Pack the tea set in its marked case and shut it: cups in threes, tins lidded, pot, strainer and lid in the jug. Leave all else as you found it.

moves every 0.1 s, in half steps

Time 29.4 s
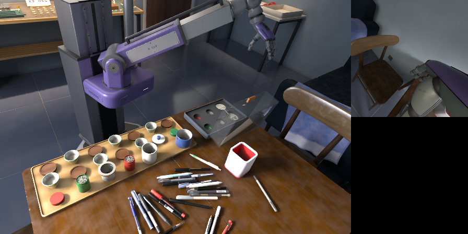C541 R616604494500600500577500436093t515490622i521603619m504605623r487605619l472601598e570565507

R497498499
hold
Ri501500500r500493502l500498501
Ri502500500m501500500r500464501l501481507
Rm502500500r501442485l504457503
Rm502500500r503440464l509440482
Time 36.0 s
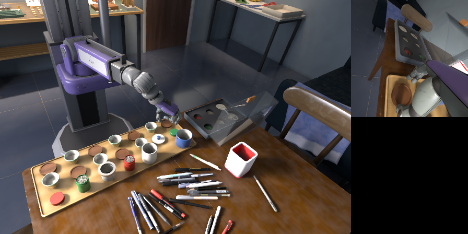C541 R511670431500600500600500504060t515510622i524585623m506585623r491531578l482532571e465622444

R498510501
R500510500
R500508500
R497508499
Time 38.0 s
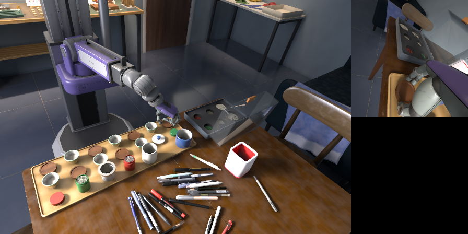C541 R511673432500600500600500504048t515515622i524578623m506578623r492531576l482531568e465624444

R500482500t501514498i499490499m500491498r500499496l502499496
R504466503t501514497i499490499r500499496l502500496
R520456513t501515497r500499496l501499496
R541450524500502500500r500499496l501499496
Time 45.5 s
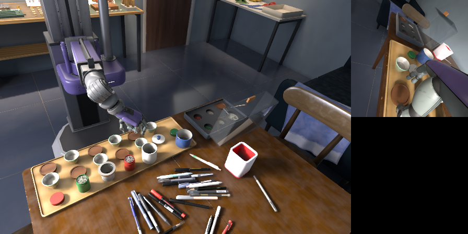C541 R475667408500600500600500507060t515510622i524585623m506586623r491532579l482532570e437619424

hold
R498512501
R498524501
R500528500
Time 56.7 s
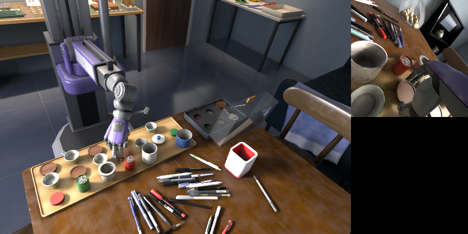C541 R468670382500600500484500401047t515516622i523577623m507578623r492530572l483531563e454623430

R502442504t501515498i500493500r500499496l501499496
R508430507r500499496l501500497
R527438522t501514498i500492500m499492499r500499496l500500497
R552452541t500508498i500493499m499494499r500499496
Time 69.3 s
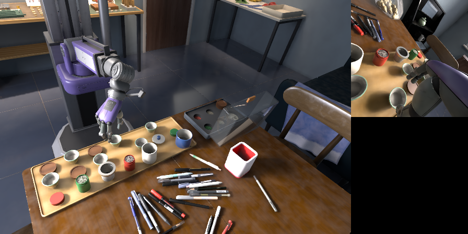C541 R455658393501600500461501408060t515510622i524585623m506585623r491531579l482532570e450613441

R407518443498504501500
R425530452
R453536468499502503500
R477534485
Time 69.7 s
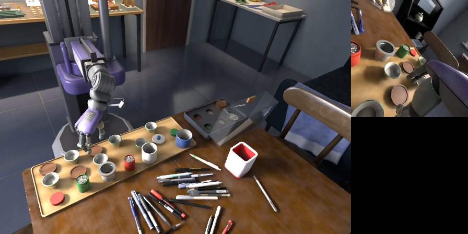C541 R441665384500600501459500409060t515510622i524585623m506585623r491531579l482532570e438617433

R493522495
hold
hold
hold
R499510503
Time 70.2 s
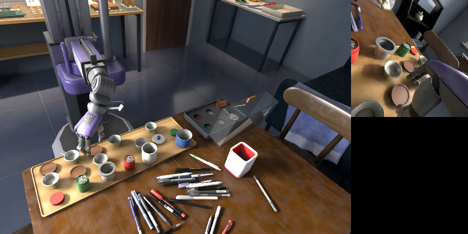C541 R441667383500600500459500409060t515510622i524585623m506585623r491531579l482532570e437620432

R499522503
R501528502
R500524500t500502500m500498500
R498514501t500505500i500497500m500494500
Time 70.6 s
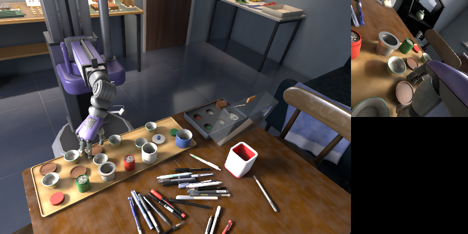C541 R441672384499600500459500409060t515510622i524585623m506585623r491531579l482532570e437624433

R498504501i500493500
Ri500491500m500494500
Ri500498500m500495500
Rt500498500i500504500m500498500
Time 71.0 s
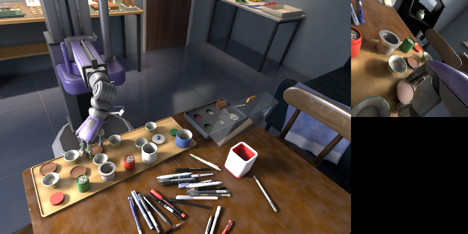C541 R441673384500600500459500409051t515513622i524579623m506578624r491531579l482532570e437624433

Rt500505499i499502500m500497499r500499498
Rt501512498i499497500m500495498r500499496l501499497
R500496500t501516497i499493500m500493498l501499496
R500482500t500513498m500492498r500499496l502499496
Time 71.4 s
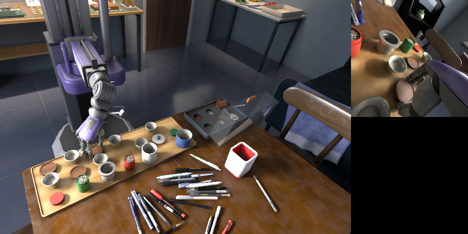C541 R441672384500600500459500409048t516516622i523580623m506578623r491531576l483531567e437624433

R502464504t500513498i500493500m500490498r500499496l502499496
R514444511499498498500r500499496l501500496
R533432522499494498500r500499496l501499496
R562438539500492500500t501514497i499495499r500499496l501500497
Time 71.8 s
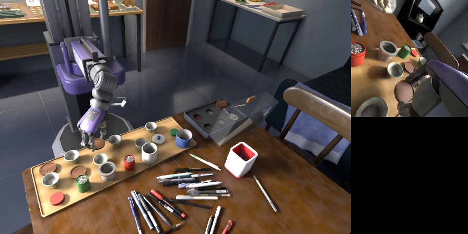C541 R445662386500600500461500408047t515516622i524579623m506577623r491529572l484530562e440616435

R585454554500492500500r500499496l500500497
R597474561500490500500r500499496
R602490566502488499500r500499496l500500498
R604498567502488499500r500500496
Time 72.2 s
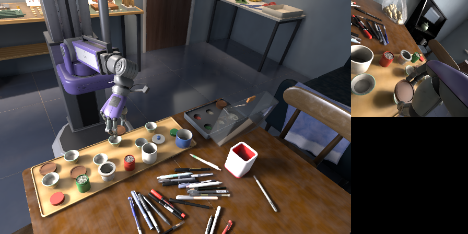C541 R465655399500600499467499406047t516516622i523579623m506577623r492528568l483530559e454611445

R606500566502486499500
R604500567502486499500t500514498r500500497l500501499
R604500567502486499500
R604500567502484499500
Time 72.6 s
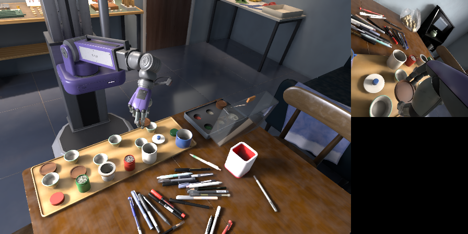C541 R487655413499600500477499403047t515516622i523579623m506577623r492528566l483531557e471610456

R606500566501484497500r500501497
R606500566501484497500
R603500565502484499500
R603500565502484499500
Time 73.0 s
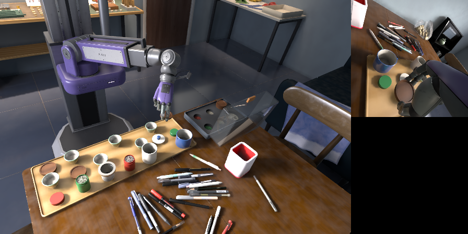C541 R510655427499600500488499401047t515516622i523579623m506577623r492529564l483531556e488610467

R604500567501484497500
R604500567501486497500
R606500566502486499500
R605500564502486499500
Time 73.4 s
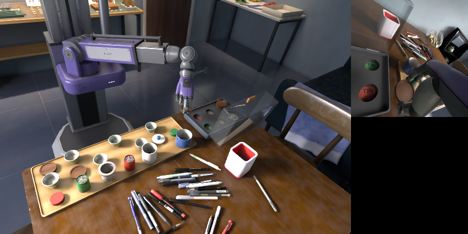C541 R533655442499600500499500400047t515516622i523579623m506577623r492529564l483531556e506609478

R603500565501486497500
R602498566501486497500
R604498567500486500500
R605498564500488500500
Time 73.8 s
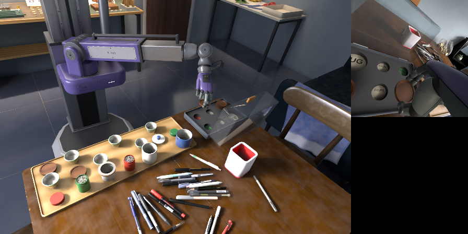C541 R556655456499600500509500400047t515516622i523579623m506577623r492529564l483531556e525609489

R603500563501490497500
R591506558501492497500
R576512550501494497500
R549520532501496497500
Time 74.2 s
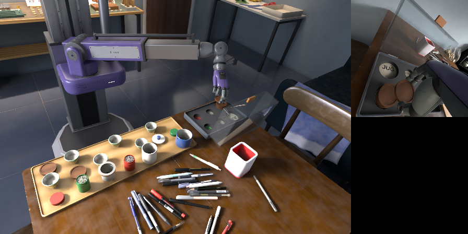C541 R576657468499600500515500401047t515516622i523579623m506577623r492529564l483531556e543610499

R526522516502496499500
R507514505
R501504502
hold
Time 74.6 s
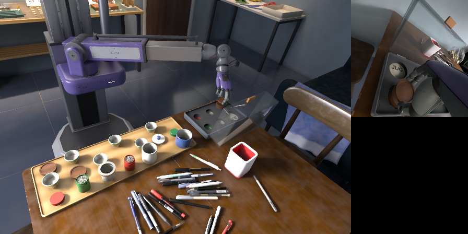C541 R580660471500600500517500401047t515516622i523579623m506577623r492529564l483531556e546613500

hold
R497498499
R496502500
R496506500
R496508500
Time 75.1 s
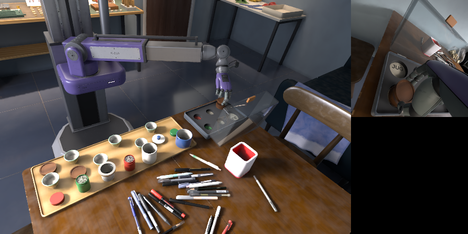C541 R579661471500600500517500401047t515516622i523579623m506577623r492529564l483531556e546614500

R496508502
R498508501
R498508501
R497506499
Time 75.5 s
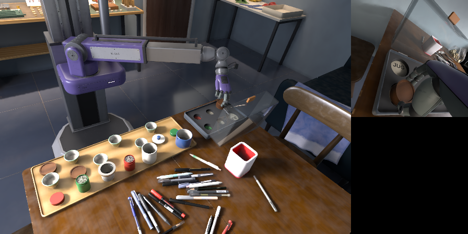C541 R579664471500600500517500401047t515516622i523579623m506577623r492529564l483531556e546616500

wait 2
Rt500511498i500496500m500493499
Rt500504499i500498500m500497499r500500499
Rt500499500i500501500m500501500r500500501l501500500
Rr499500500l500500499
Rt500499500i500501500m500501500r500500499l499500500
Rt500499500i500501500m500501500r500500499l500500501
Rt500497500i500503500m500503500l500500501
Rt500496500i500504500m500504500
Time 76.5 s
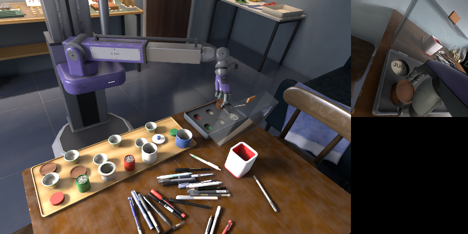C541 R579664471500600500517500401053t515513622i524581623m506580623r492529564l483531556e545616500

Rt500497500i500503500m500504500r500500503l500500502
Rt500499500i500501500m500503500l500500508
R498496501r499501509l500500510
R497480499t500501500l500499508
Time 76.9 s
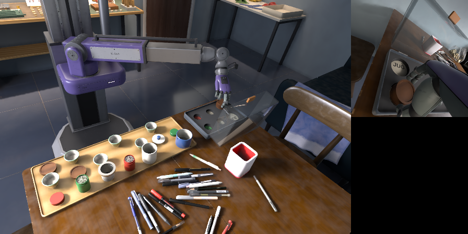C541 R579664471500600500517500401059t515510622i524584623m507584623r492529568l482531560e545616500

R494464496t499500500i500501500m500501500r500501505l500501506
R479452484500502500500r500501503l500502505
R455452467t500499500r500501503
R429464446499504498500
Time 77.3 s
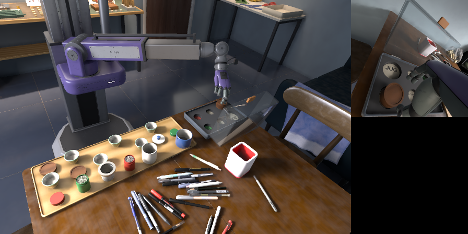C541 R574655467500600500516500401060t515510622i524585623m507585623r492531576l482532569e541609497

R408480432500504500500r500501502
R399490423500506500500l500500501
R397496422500506500500
R397500422498506501500
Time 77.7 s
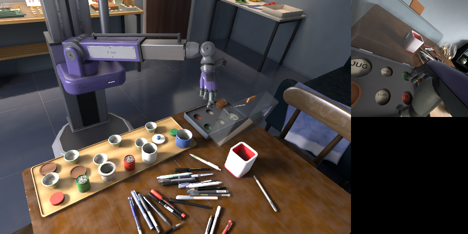C541 R554653452501600501512500401060t515510622i524585623m507585623r492531578l481532570e522607485

R397500422498506501500l501500501
R398498421498508501500
R396498420501508502500
R397498422501508502500
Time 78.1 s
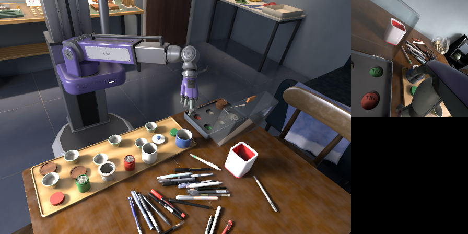C541 R532653434500600501507501400060t515510622i524585623m507585623r492532579l482532571e503608471

R397498422498508501500
R397496422498508501500
R398498423498508501500
R397498422498508501500
